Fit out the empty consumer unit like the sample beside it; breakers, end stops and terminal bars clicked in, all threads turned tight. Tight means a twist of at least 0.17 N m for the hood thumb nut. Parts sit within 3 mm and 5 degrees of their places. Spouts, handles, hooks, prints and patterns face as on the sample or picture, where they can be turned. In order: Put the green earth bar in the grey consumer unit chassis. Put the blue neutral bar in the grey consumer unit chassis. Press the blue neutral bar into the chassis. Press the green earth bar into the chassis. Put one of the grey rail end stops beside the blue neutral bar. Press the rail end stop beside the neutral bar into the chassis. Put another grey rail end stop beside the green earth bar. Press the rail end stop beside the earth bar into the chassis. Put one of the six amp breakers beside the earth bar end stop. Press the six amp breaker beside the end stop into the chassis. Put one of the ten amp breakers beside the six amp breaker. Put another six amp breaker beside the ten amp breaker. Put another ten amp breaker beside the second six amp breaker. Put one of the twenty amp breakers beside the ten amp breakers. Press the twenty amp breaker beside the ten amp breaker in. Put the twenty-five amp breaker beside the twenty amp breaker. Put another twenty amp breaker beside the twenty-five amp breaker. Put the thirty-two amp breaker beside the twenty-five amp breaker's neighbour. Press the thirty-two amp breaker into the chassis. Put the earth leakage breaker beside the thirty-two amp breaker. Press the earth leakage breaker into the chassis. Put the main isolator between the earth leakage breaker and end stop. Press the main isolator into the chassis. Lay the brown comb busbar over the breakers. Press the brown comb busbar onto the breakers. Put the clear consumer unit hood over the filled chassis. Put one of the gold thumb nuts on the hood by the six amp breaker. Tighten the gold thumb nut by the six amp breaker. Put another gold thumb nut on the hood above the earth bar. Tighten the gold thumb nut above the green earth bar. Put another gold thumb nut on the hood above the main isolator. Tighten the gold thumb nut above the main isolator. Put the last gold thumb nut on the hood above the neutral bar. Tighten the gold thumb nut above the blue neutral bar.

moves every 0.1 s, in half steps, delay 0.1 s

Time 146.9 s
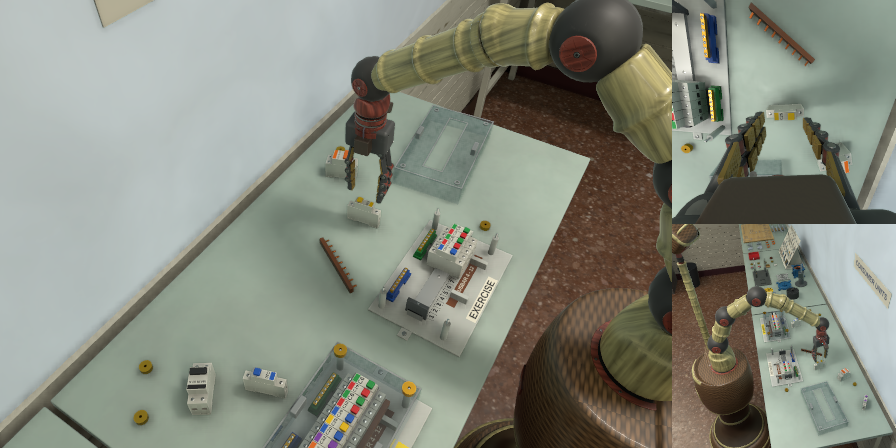C548 R519716476501600499409501542061e588592417

R502504496
hold
hold
hold
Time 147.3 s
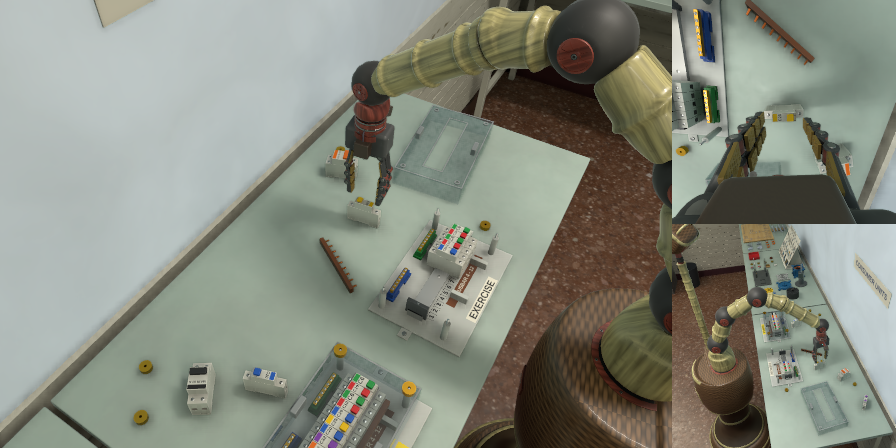C548 R519717476500600500409500542061e587593417

hold
hold
R502494496
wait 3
R500510496
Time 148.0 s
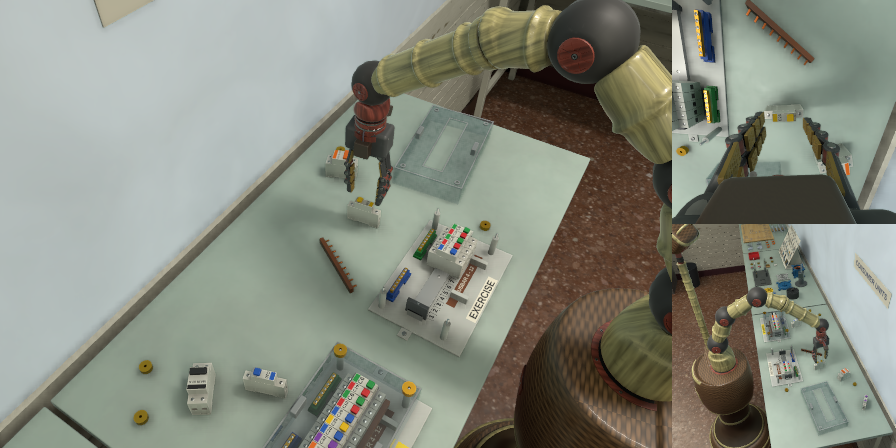C548 R520717476500600500409500542061e587593417

R500522496
R501530497
R502530499501500502471
R502528496
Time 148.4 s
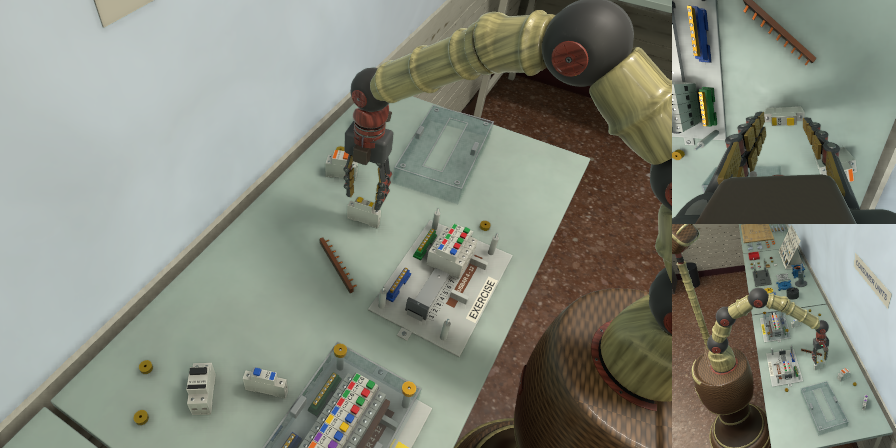C548 R519722476500600500409500542061e585595418

R502520496
R501508497
hold
hold
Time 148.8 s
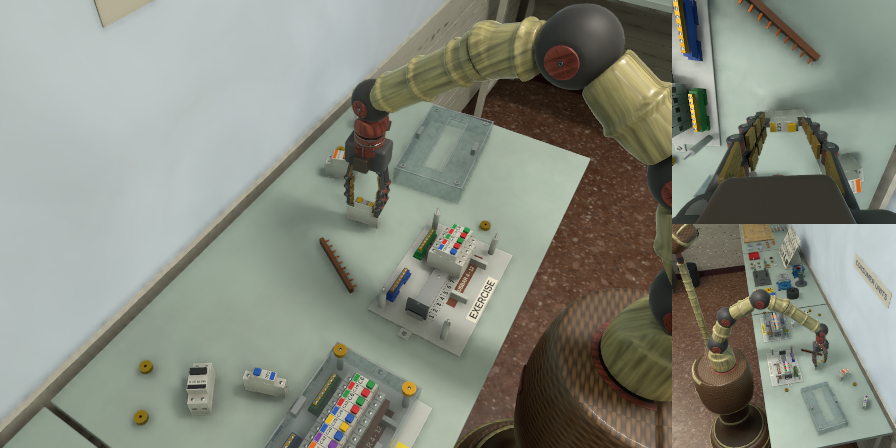C548 R519727476500600500409500542057e584597419

hold
hold
hold
R502480499
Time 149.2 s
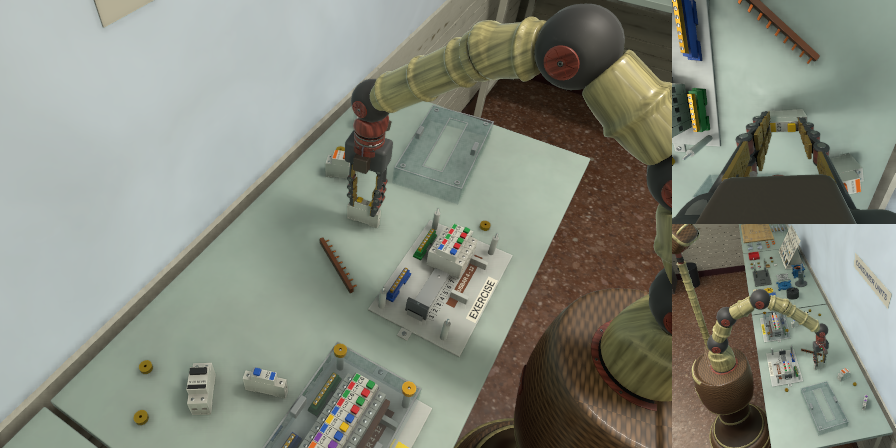C548 R519727476500600500409500542043e584596419

R502458499
R502424496
R503402494
R509390488500502500500
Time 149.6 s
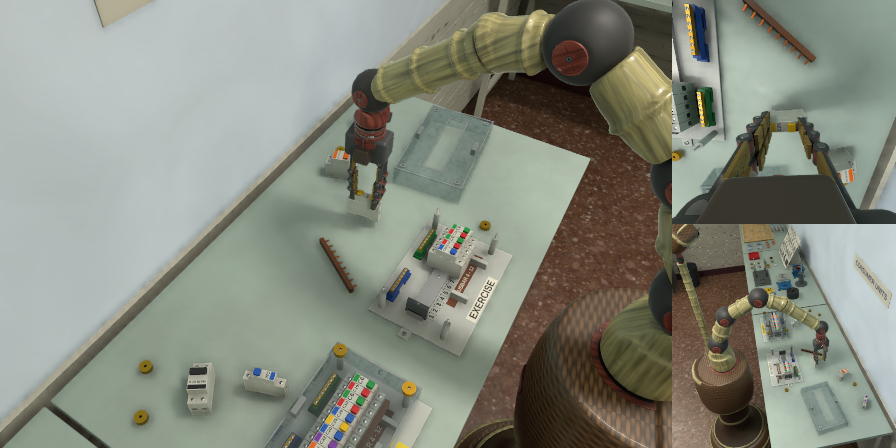C548 R519719476499600500409499542043e587593417

R515400482499508498500
R517434478499530498500
R517470478499556498500
R522492474498570501500
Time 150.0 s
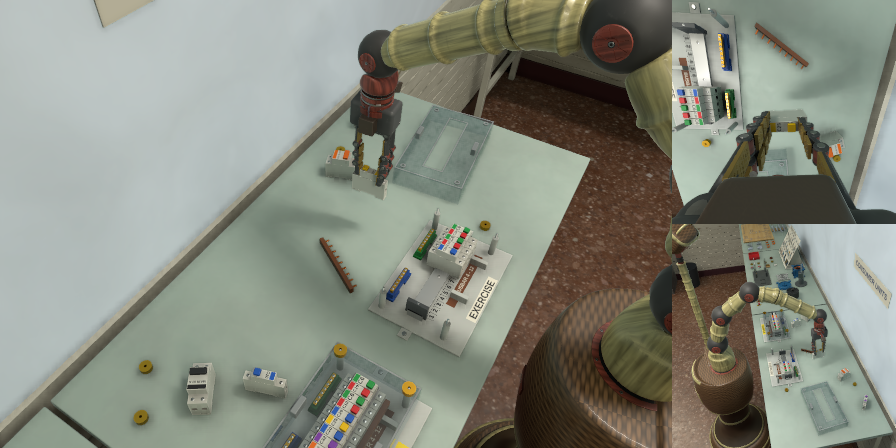C548 R522699473499600500414499551043e594584411

R524494470498574501500
R530494464500574500500
R532494460500576500500
R532496460498576501500
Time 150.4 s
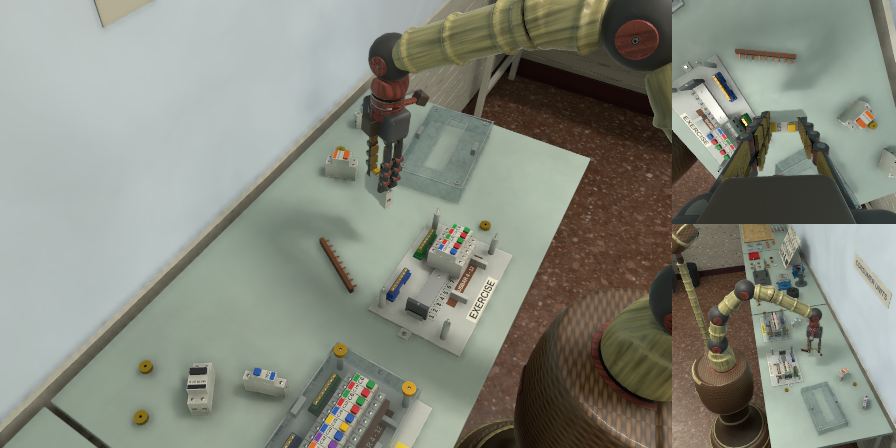C548 R527699467500600500452500588043e598581406

R531498461497576499500
R531498461497576499500
R531498461500576500500
R533496462500574500500
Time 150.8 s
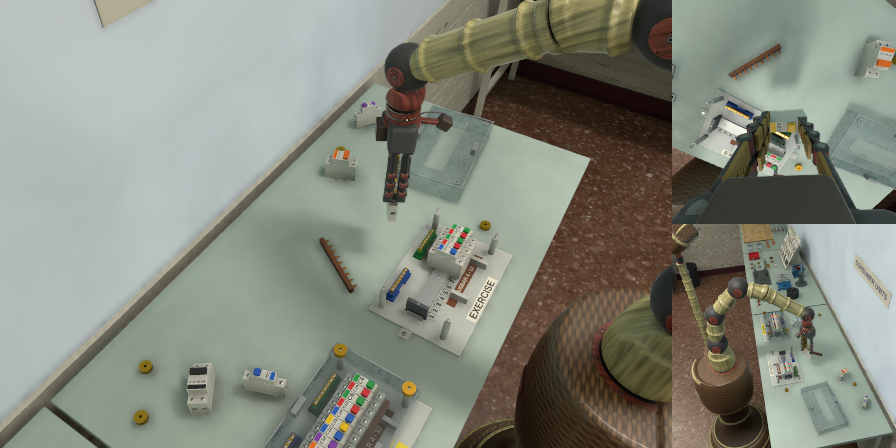C548 R533699459500600500508500600043e604577400

R533496462498574501500
R532496463498576501500
R532496463497576499500
R532496463497576499500
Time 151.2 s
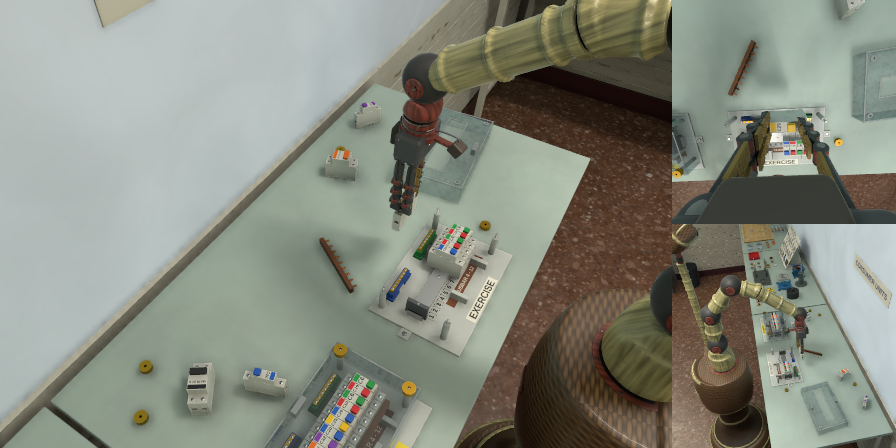C548 R540699451499600501560500580043e610574395

R531498461498576501500
R532498460500576500500
R533498462500576500500
R532496463498576501500
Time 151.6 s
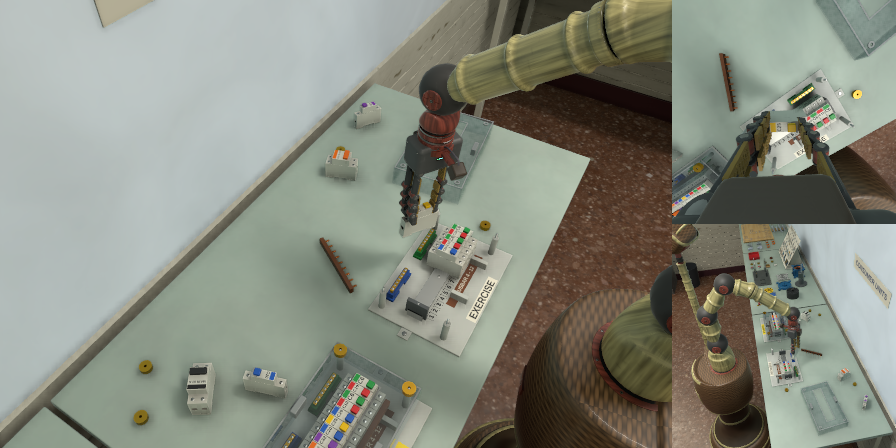C548 R546699443500600500594500535043e616572389

R530496464498574501500
R529498470497574499500
R524502474497572499500
R518508480498562501500
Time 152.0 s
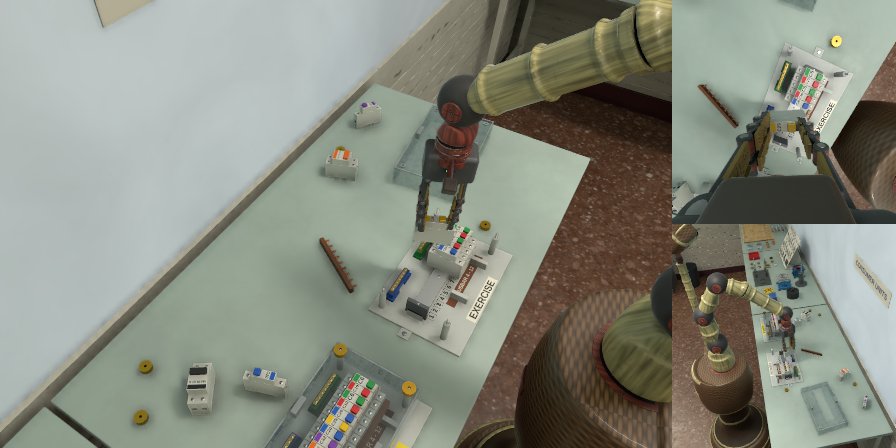C548 R553699435500600500598500480043e622570384

R519516482500548500500
R519534484500526500500
R517550490
R512560497
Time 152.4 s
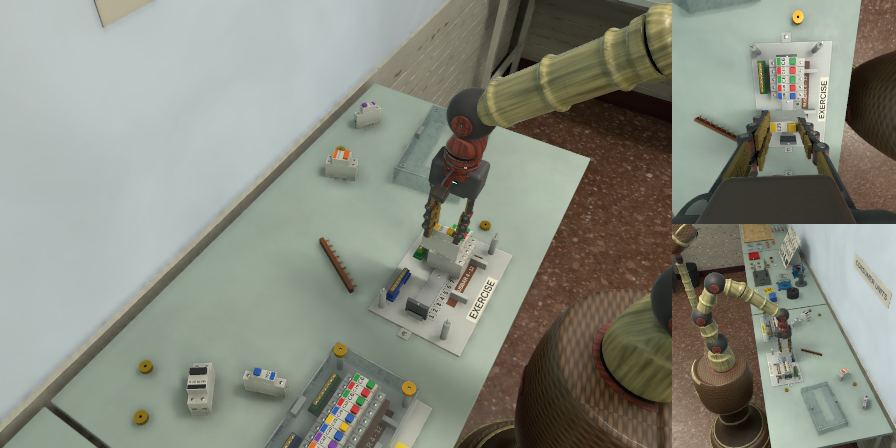C548 R556703431500600500585500447043e623570383

R508556502
R506538503
R505520501
hold
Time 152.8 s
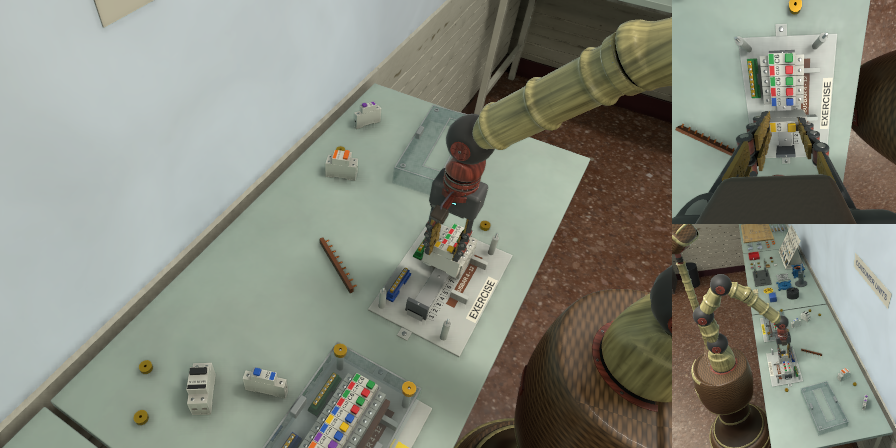C548 R558715431500600500585500447043e618573387

hold
hold
hold
hold
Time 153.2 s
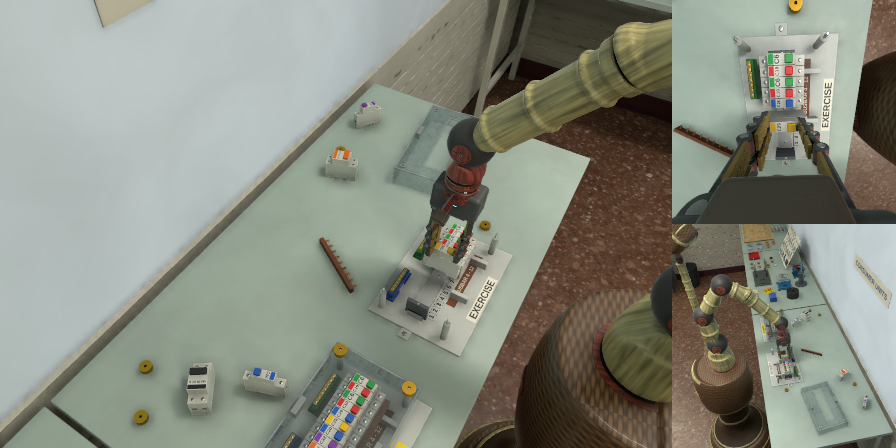C548 R558716431500600500585500447043e618573387

hold
R503498501
hold
R501498502
hold
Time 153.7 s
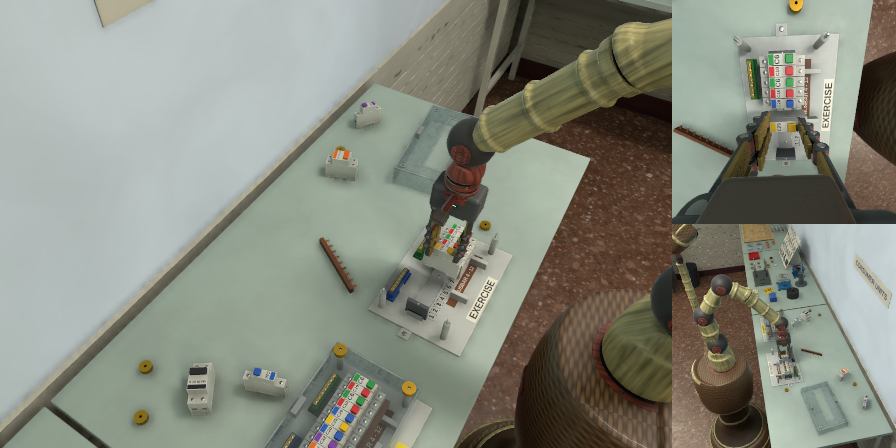C548 R558716432500600500585500447043e618573387

R503496501
hold
R504502502500502500500
R505512509
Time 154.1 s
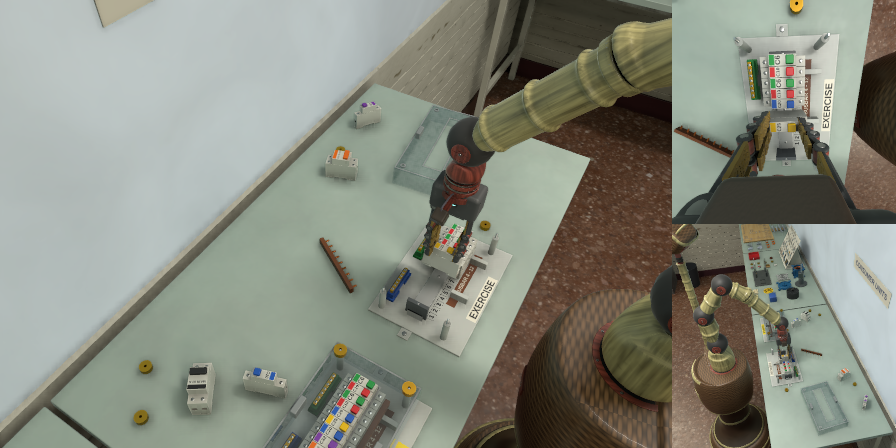C548 R558716432500600500585500447043e618573387

R507518512500502500500
R507520508
R506518503
R504516500
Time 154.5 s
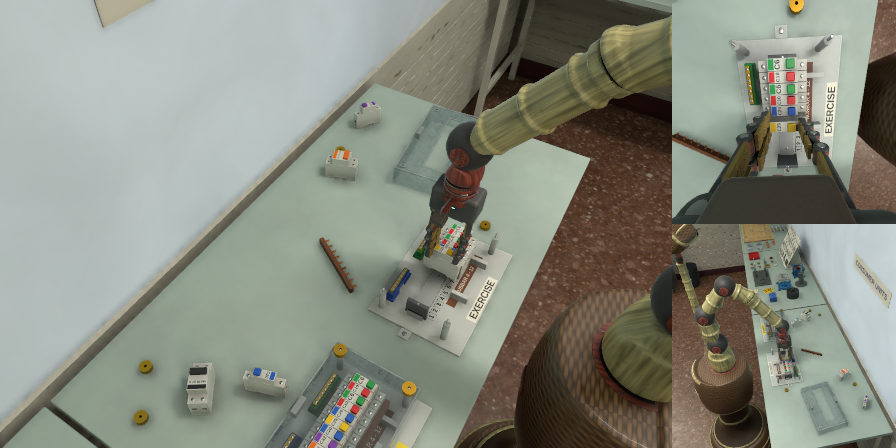C548 R559721434500600500584500446043e615575390

R504514500
R504514500
R504518500
R503526498
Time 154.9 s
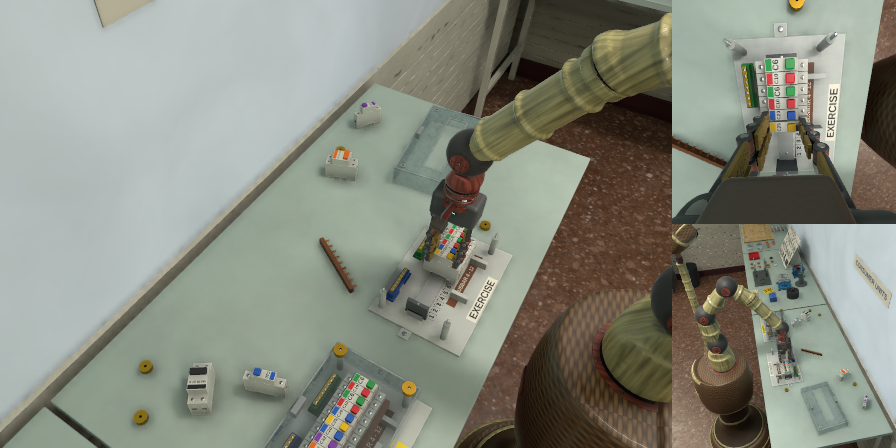C548 R560724434500600500584500446043e614576391

R503534498
R502538499
R502544499
hold
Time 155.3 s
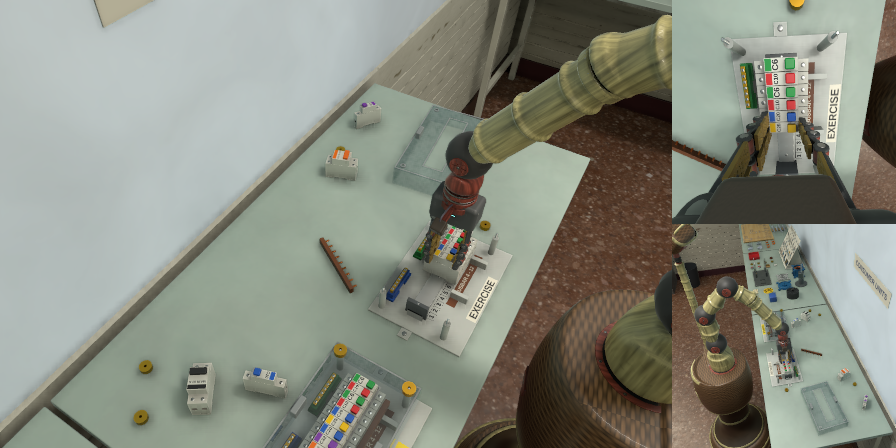C548 R560725434500600500584500446043e612577393

R503536498
R503520498
R503508498
R503498498
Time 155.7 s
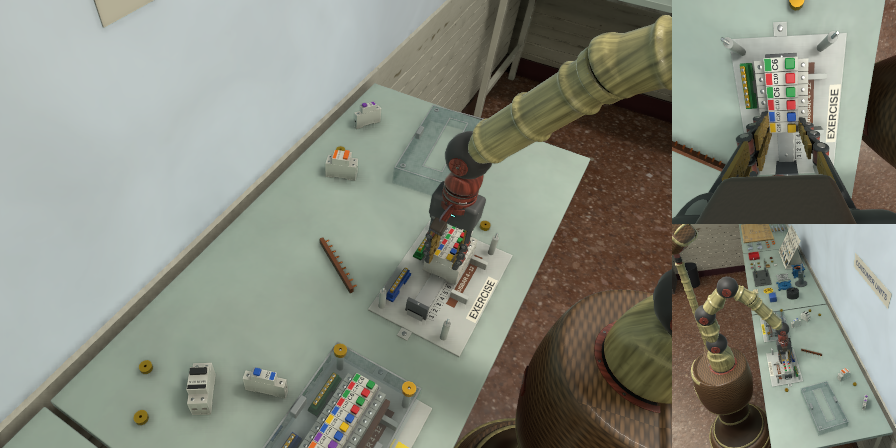C548 R560725434501600500584500446043e612577393

R503494498
hold
hold
R502494499501502502515
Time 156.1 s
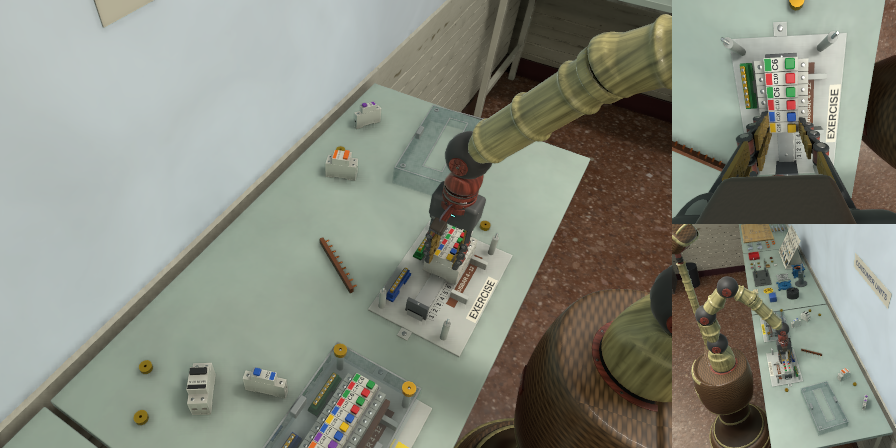C548 R560725434501600500584500446043e613576392

hold
hold
hold
hold
R503496498
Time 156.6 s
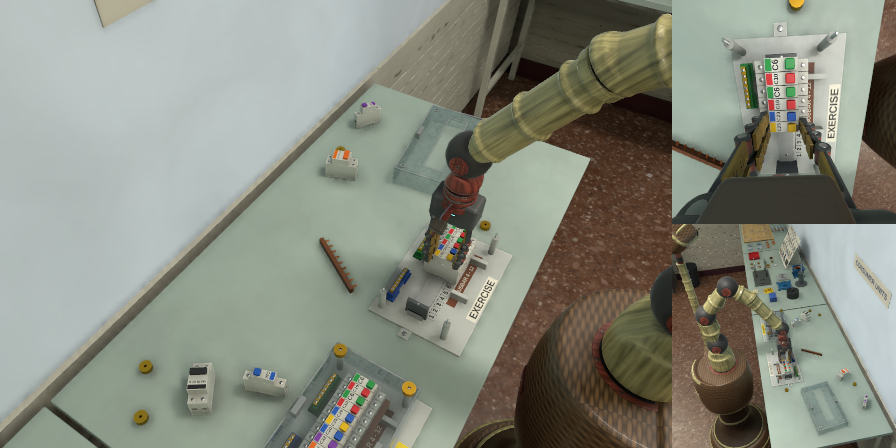C548 R560725434500600500584500446049e613576392

hold
R502498499
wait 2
R502478499
R501458497500500500504
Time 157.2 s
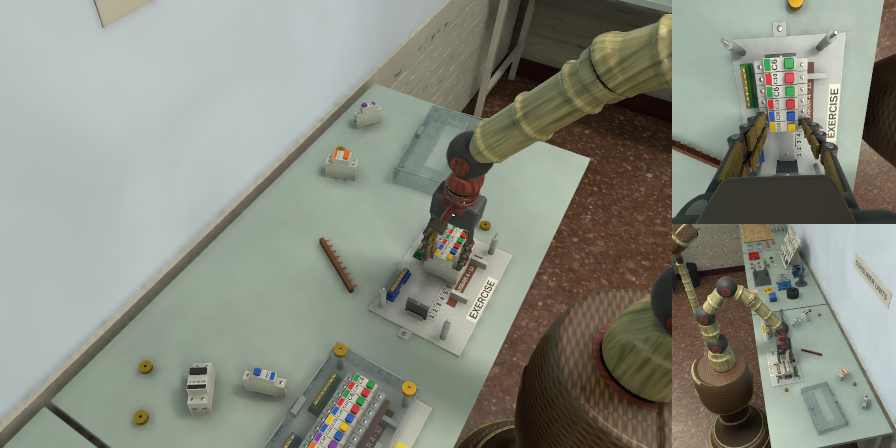C548 R560725434500600500584500446058e613576391

R486436487500498500500
R466430473
R434452450498494501500
R407480431498488501500
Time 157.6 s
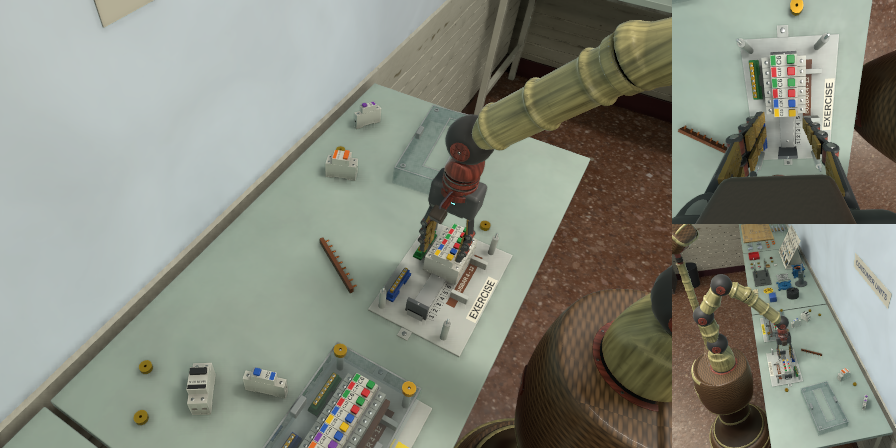C548 R556713431500600501584500446062e618573386

R392496422499486498500
R387498417500486500500
R389498416498488501500
R392498417497488502500
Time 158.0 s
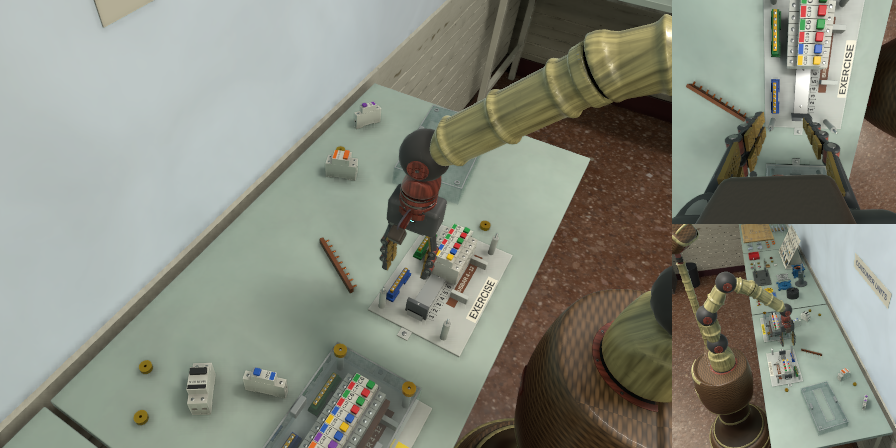C548 R534711416501600501589500454062e608574384

R392498417498488504500
R390498418498488504500
R390498418497488502500
R390500418498488501500
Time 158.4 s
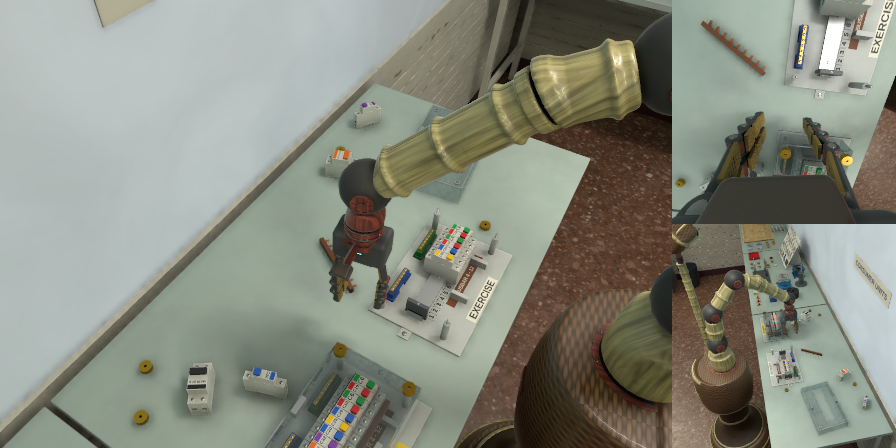C548 R511711398501600501593500462062e593579380

R390498418499486503500
R393498419499486503500
R401498426498488504500
R412502436498488504500
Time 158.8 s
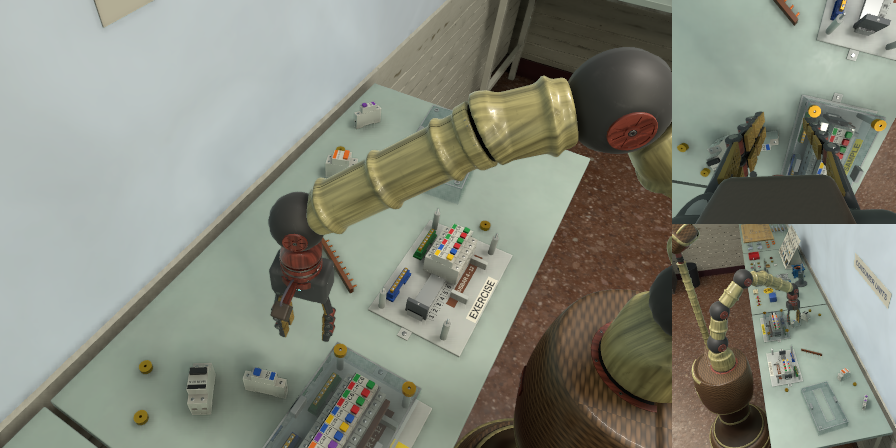C548 R487711381501600501596499472062e576587374

R433514453
R457528470
R479528484
R495518496
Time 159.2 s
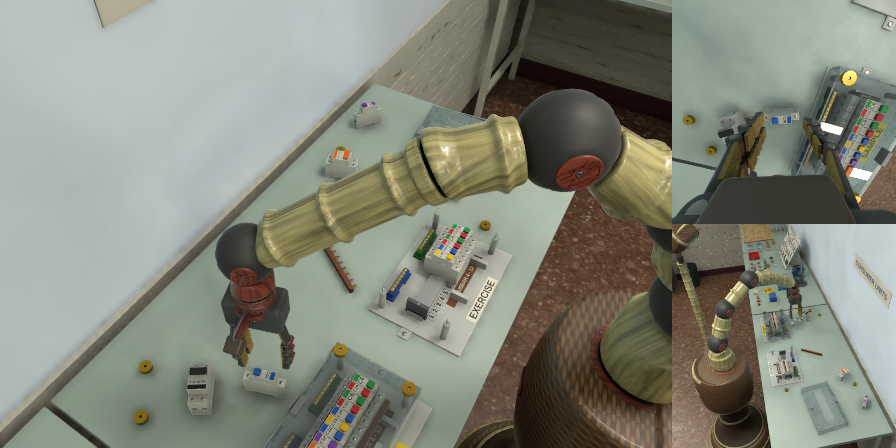C548 R471714370501600500597499477062e565596370

R503508501
hold
R501496502500498500500
hold
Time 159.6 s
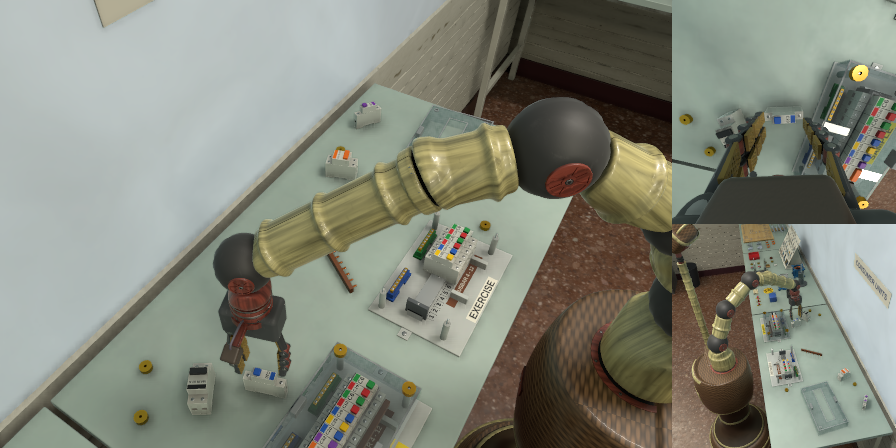C548 R471717369500600500597500477062e564597370

hold
hold
R504496500
hold
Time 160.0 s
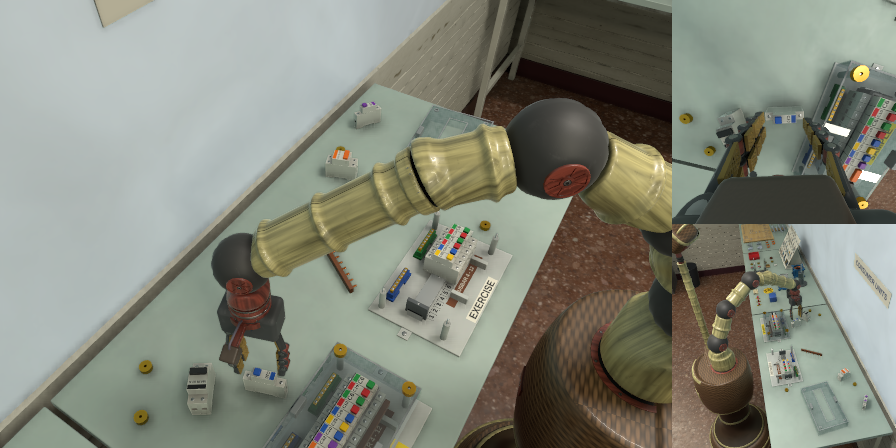C548 R470717369500600500597500477062e563598370

R505496501
hold
hold
hold
R503508501
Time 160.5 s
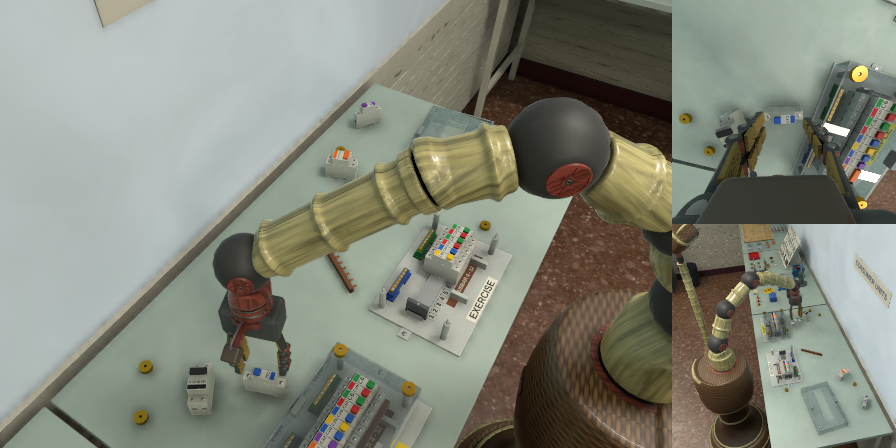C548 R471717369500600500597500477062e564597370

R503522501
R503532501
R501532502500502500471
R504526502
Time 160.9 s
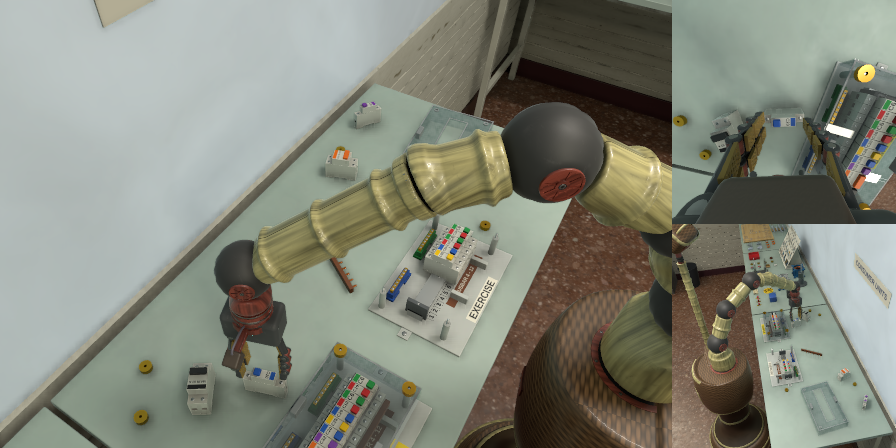C548 R470722369500600500597500477062e562600370

R505520501
hold
R503500501
hold
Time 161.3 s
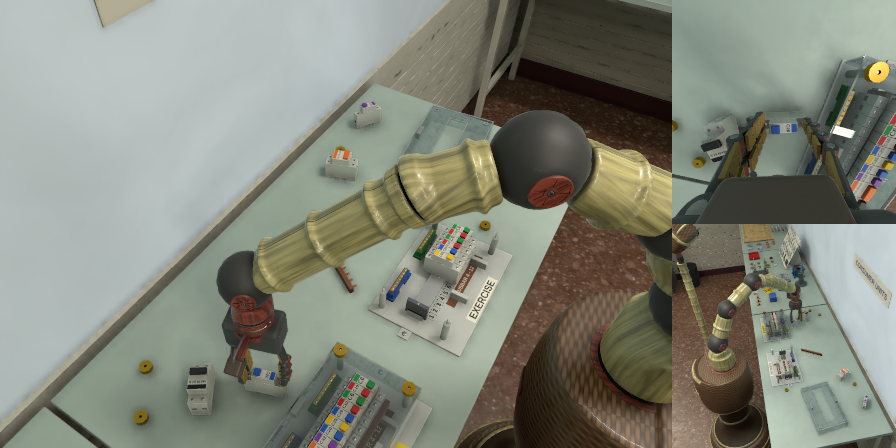C548 R471727369501600500597499477057e560602370

hold
hold
hold
hold
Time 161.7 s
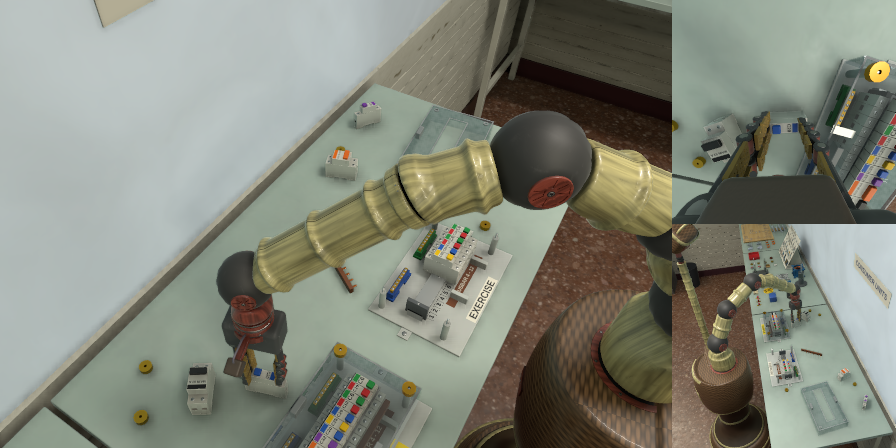C548 R470727369501600500597500477043e560602370

hold
R502496503
hold
hold
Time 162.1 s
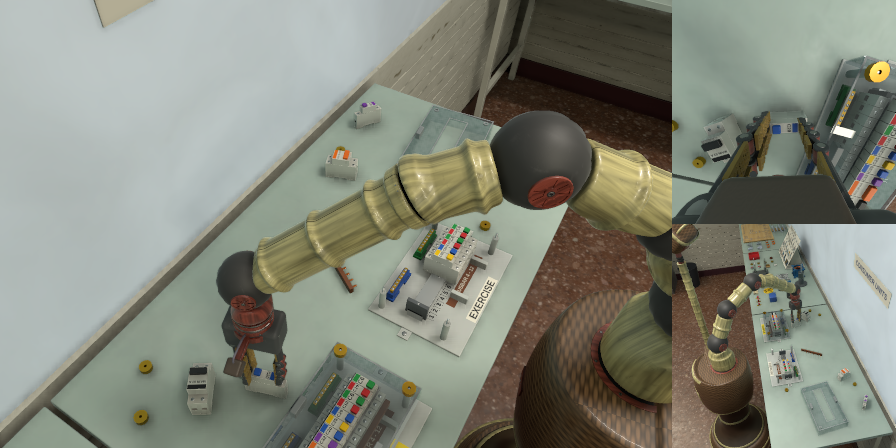C548 R470727369501600500597500477043e560602370

hold
R503478501
R503454501
R503418501
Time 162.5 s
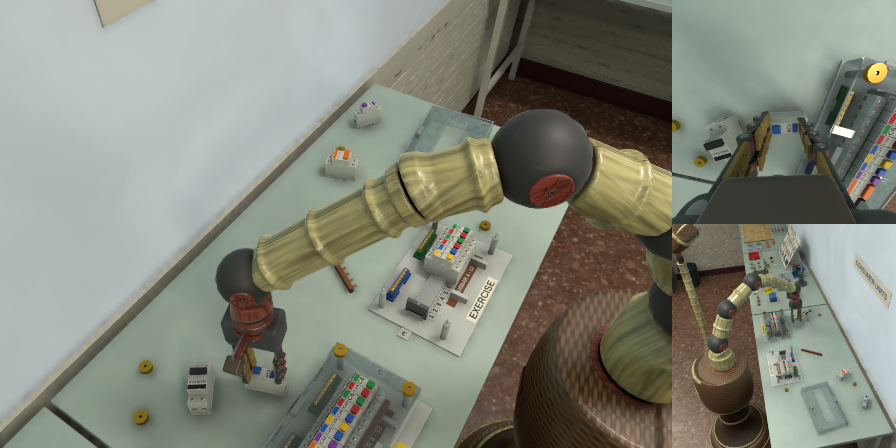C548 R470724369500600500597500477043e560601370

R506394503
R515388510500496500500
R529404518500490500500
R542440529500466500500
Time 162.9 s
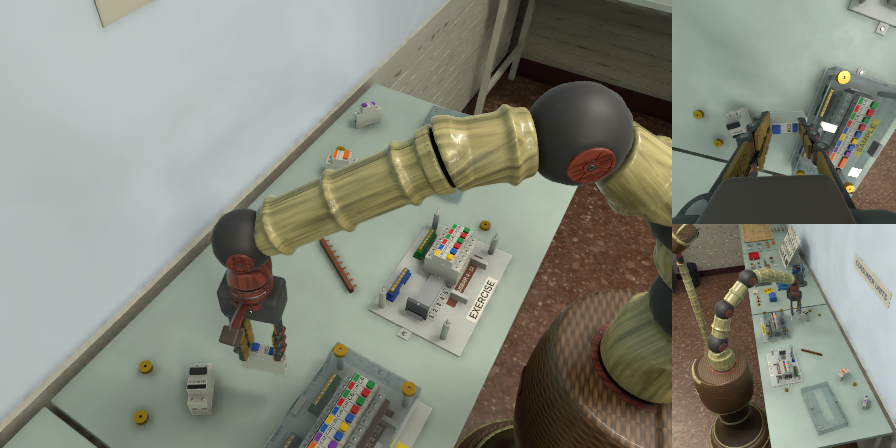C548 R472704370500600500598500479043e568593370

R552470537500440500500
R567492547502426499500
R578496554502422499500
R586498556501422497500
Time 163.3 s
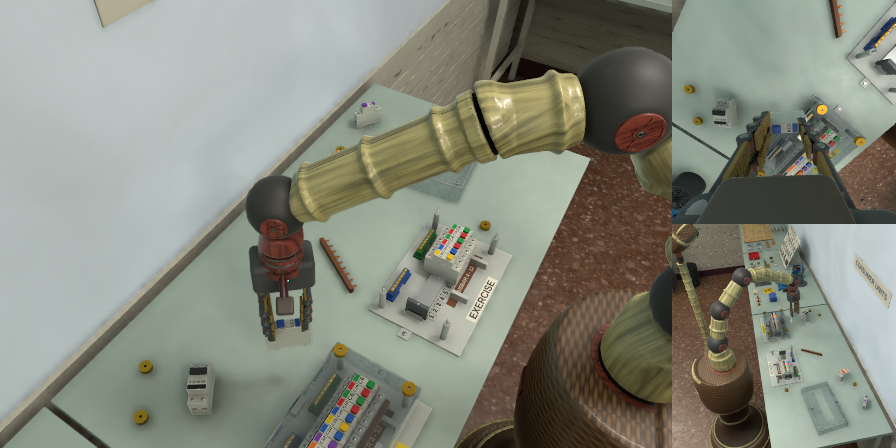C548 R484698379499600500597501523043e579585373

R587494558501422497500
R584496557502420499500
R584496557502420499500
R584498557502420499500
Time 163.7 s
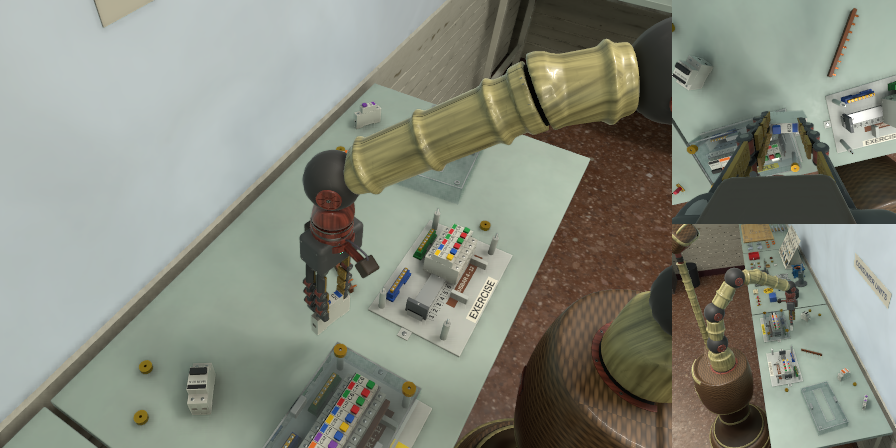C548 R502698391499600500568501573043e592578377

R584498557502420499500
R584496557503422498500
R584496557503422498500
R584496557503420498500
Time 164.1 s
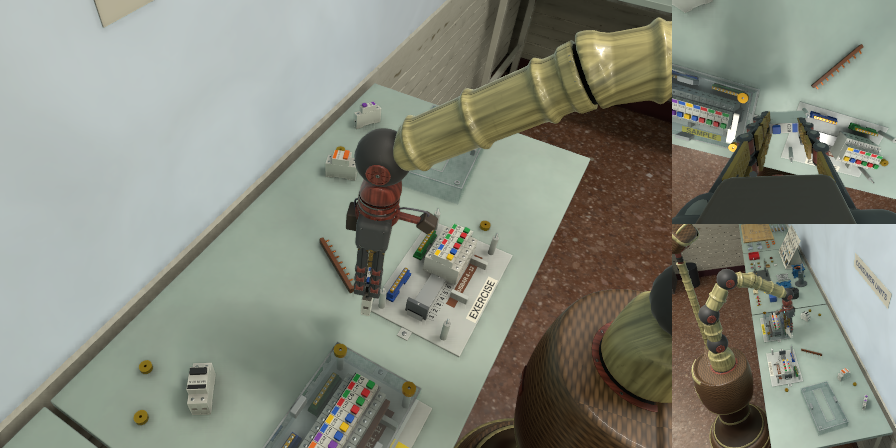C548 R520698403499600500516500599043e605574379

R585496559502420499500
R585496559502420499500
R584498557503422498500
R579498556503422498500
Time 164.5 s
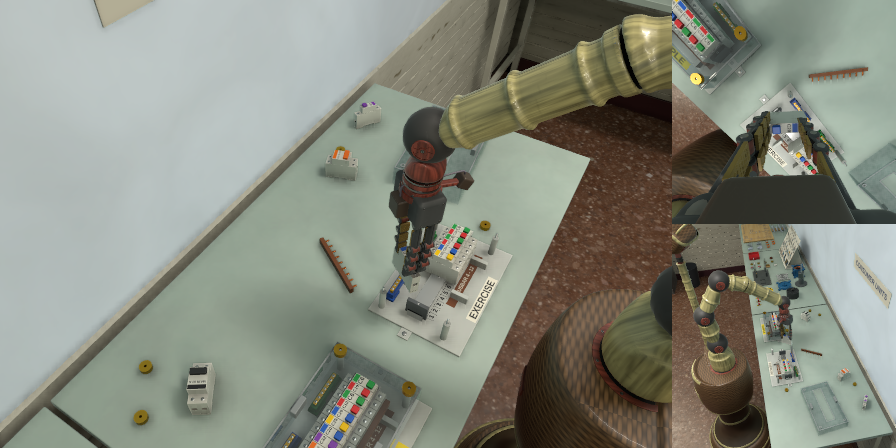C548 R538698415499600499457500590043e617571380

R571498551502426496500
R555504540502438496500
R539512528502454499500
R529532522502474499500
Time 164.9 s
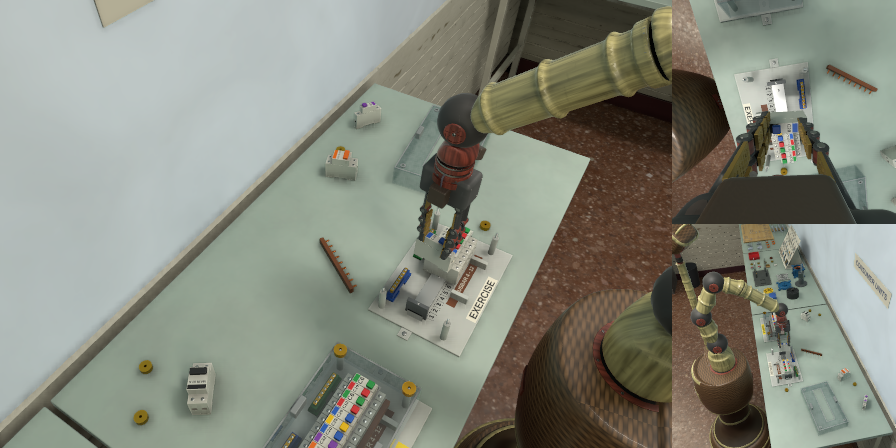C548 R552700424500600500419500559043e624570380

R525550520
R520562514
R509558508
R505540504
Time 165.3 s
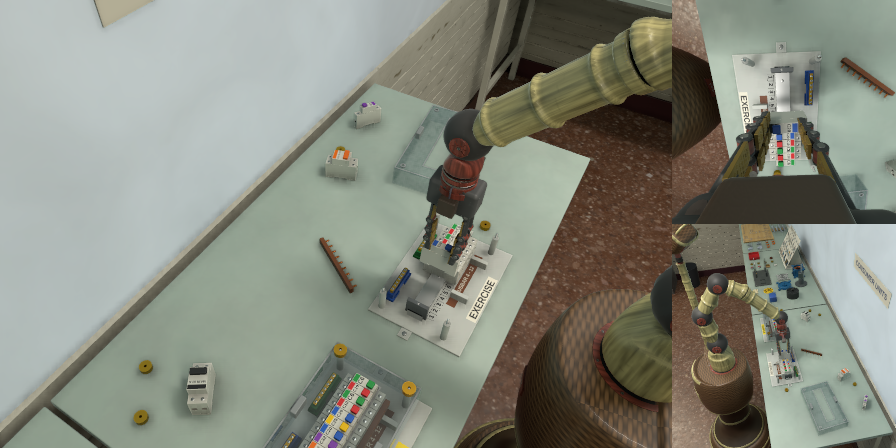C548 R556711428500600500415500553043e621572383

R504520502
R504506500
hold
hold
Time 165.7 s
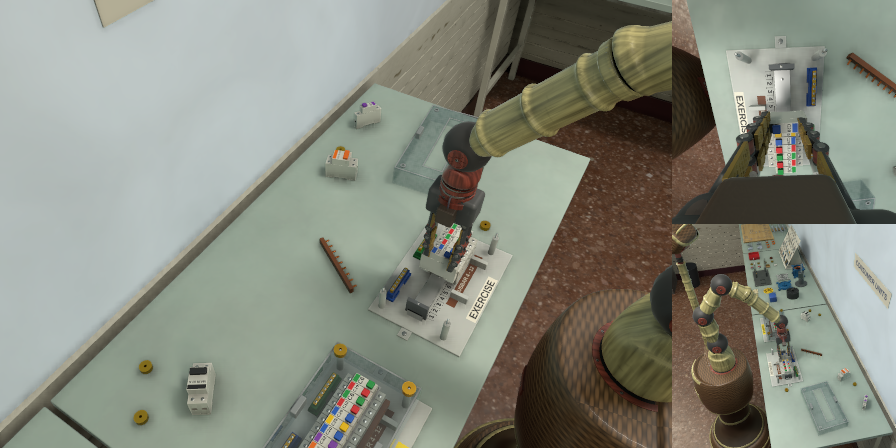C548 R556716428500600500415500553043e618573386

hold
hold
hold
R502498499
hold
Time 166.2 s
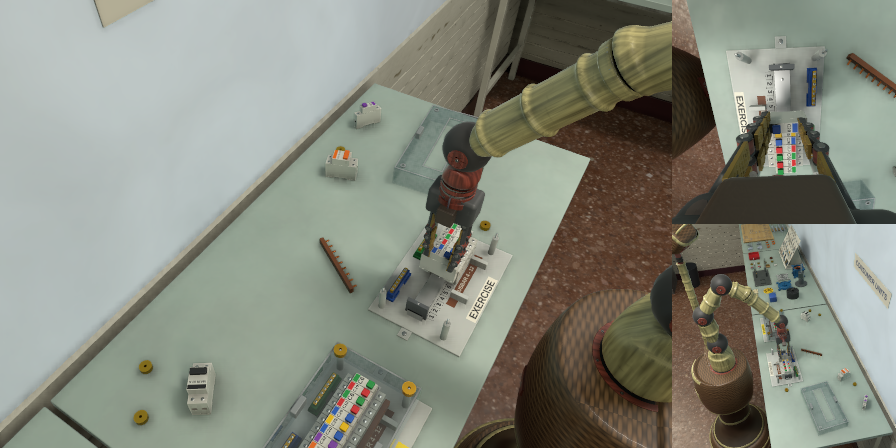C548 R556716428500600500415500553043e618573386

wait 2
R506508503
R510518506
R510522506
R506518503
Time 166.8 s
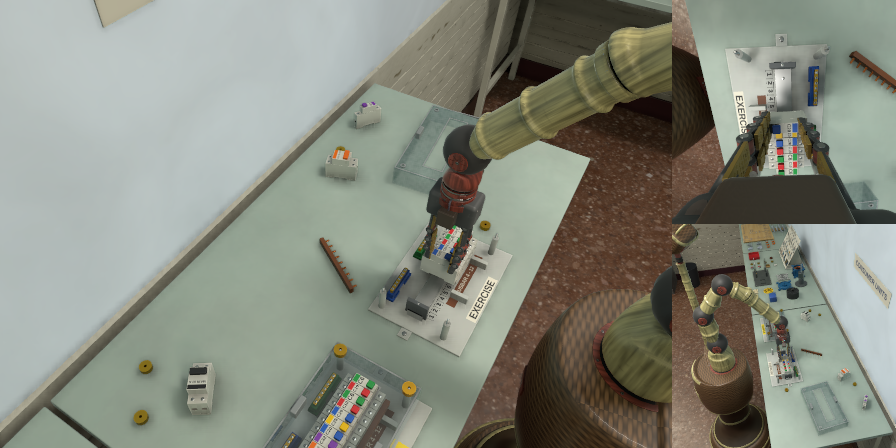C548 R557718429500600500415500553043e616574387

R504516502
R502514503
R502516503
R501518502
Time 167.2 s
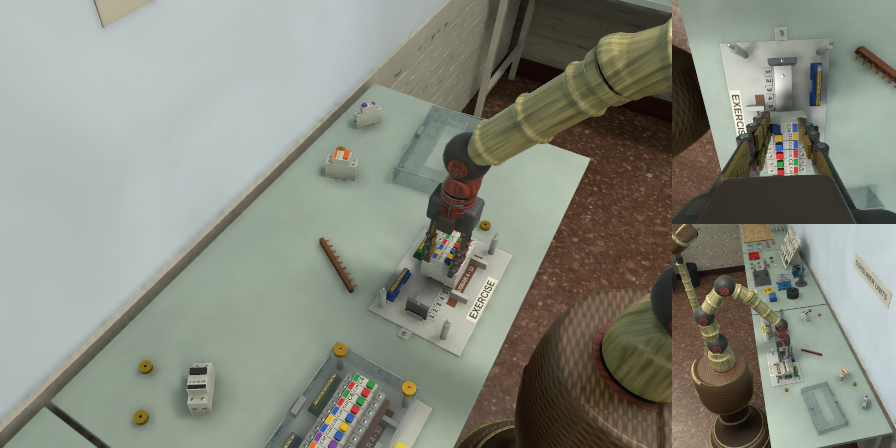C548 R557723430500600500415500553043e614576389

R501520502
R502526499
R502536499
R502546499
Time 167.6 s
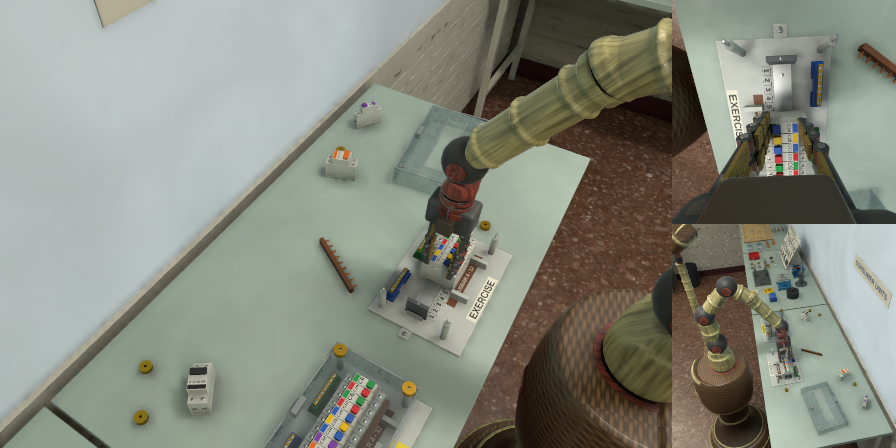C548 R557725430500600500415500553043e612577391

R502546499
R503542498
R503528498
R503514498
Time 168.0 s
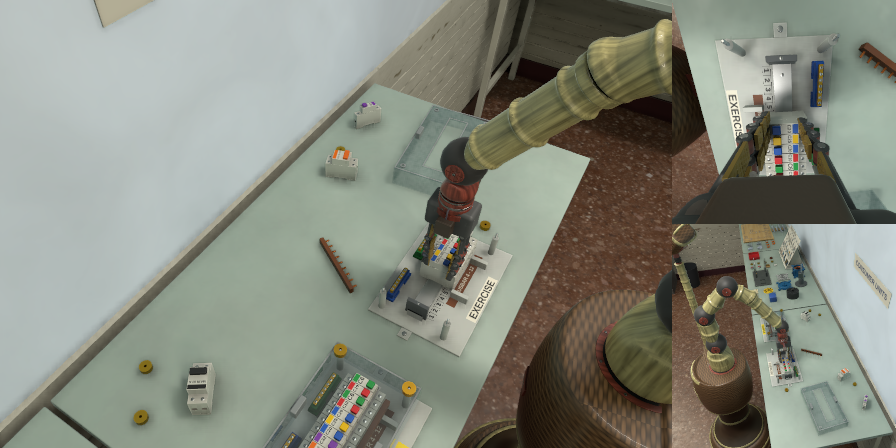C548 R557725430501600500415501553043e611577391

R503504498
R503496498
R503494498
hold
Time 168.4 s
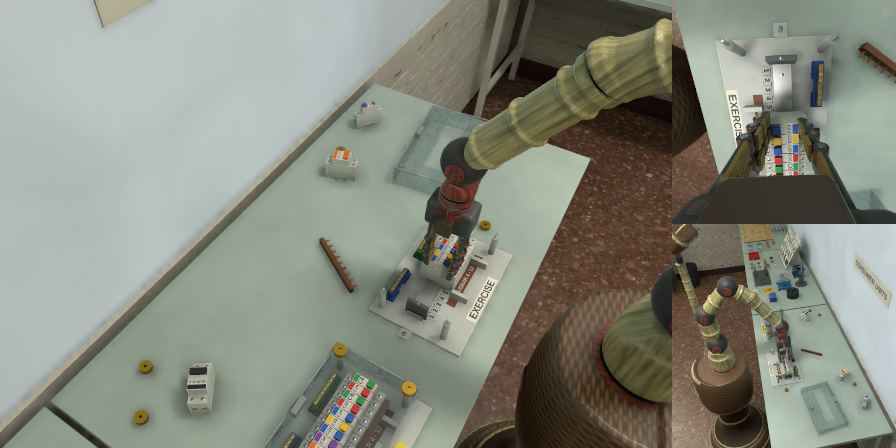C548 R557725430501600500415501553043e612577390

hold
R502494499501500502515
hold
hold
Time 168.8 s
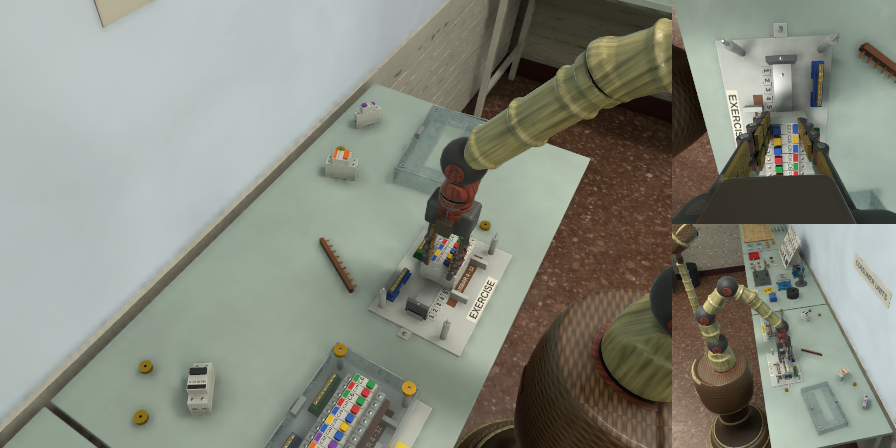C548 R557725430501600500415501553043e612577390

hold
hold
hold
hold
